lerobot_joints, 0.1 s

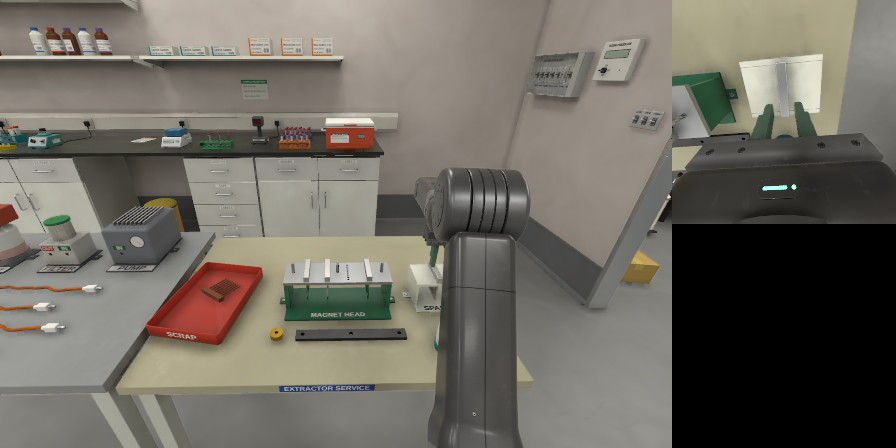R joints -31 46 53 0 78 -10, 639 273 139, 4 3 -100, 65 -76 0, 30. Torso joints 428. Camera -97 60 625, 69 56 -46, 63 -77 0
{"j1.pos": -30.9, "j2.pos": 46.0, "j3.pos": 52.9, "j4.pos": 0.4, "j5.pos": 77.9, "j6.pos": -9.5, "grip.pos": 27, "t1.pos": 427.8}

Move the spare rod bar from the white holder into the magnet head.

{"j1.pos": -31.0, "j2.pos": 46.6, "j3.pos": 54.4, "j4.pos": 0.4, "j5.pos": 75.8, "j6.pos": -9.5, "grip.pos": 27, "t1.pos": 427.7}
